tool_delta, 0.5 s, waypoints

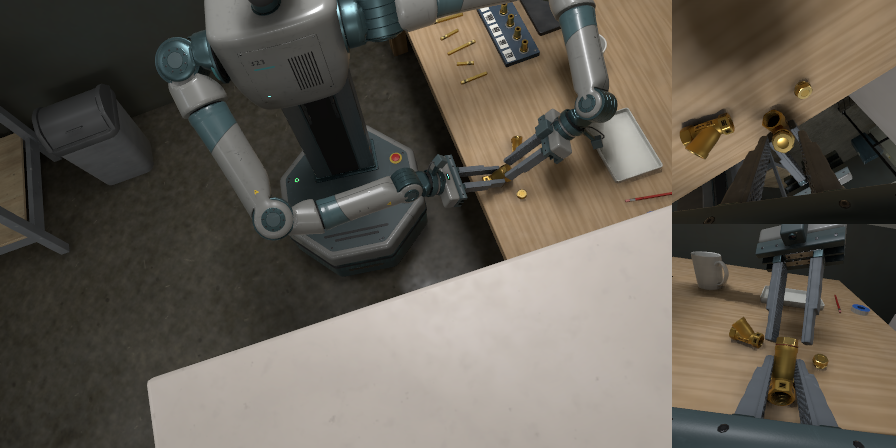R 136 1416 695, 89 41 21, 23 0 -97, 29. L 171 1385 701, -69 71 -17, -5 -28 -96, 40. Camera 1446, -19 91 38, 98 20 0

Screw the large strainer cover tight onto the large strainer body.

R500500500500500500471 L500500500500500500460
